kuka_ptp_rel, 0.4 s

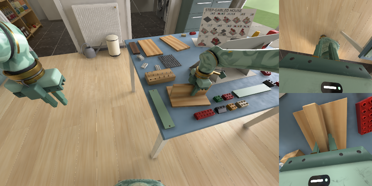R joints 113 43 -121 86 -102 79 -77, 568 -292 39, 0 0 -100, -100 -7 0, 19. L joints 119 68 -95 130 138 -114 114, 399 279 181, 1 0 -100, 25 -97 0, 22. Torso joints 233. Base. Head 0 50. Camera 190 0 482, 64 0 -77, 0 -100 0

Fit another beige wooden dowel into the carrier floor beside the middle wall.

R: PTP_REL {A1 1.82, A2 0.55, A3 0.03, A4 1.13, A5 0.03, A6 1.46, A7 -0.12}
R: GRIP(0.0)
L: PTP_REL {A1 0.04, A2 0.11, A3 0.01, A4 0.12, A5 0.02, A6 -0.01, A7 0.02}
